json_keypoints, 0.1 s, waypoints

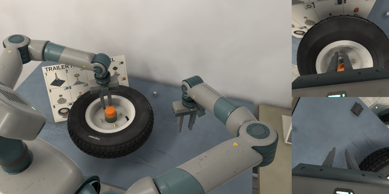R 635 -222 157, -1 0 -100, -67 75 1, 39. L 572 160 161, 0 1 -100, 71 -71 -1, 18. Base. Camera -66 -404 1086, 61 33 -72, 49 -87 1
{"right": {"points": [636.0, -222.1, 277.3, 655.0, -244.1, 157.1, 615.5, -199.7, 157.5]}, "left": {"points": [571.5, 159.1, 280.8, 585.2, 146.7, 160.7, 558.1, 173.6, 160.9]}, "base": [0.0, 0.0, 0.000]}

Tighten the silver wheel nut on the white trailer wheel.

{"right": {"points": [635.3, -222.7, 277.1, 654.7, -244.4, 157.0, 615.5, -199.6, 157.3]}, "left": {"points": [573.0, 154.5, 279.9, 575.0, 145.2, 159.8, 572.2, 165.3, 160.0]}, "base": [0.0, -0.1, 0.000]}
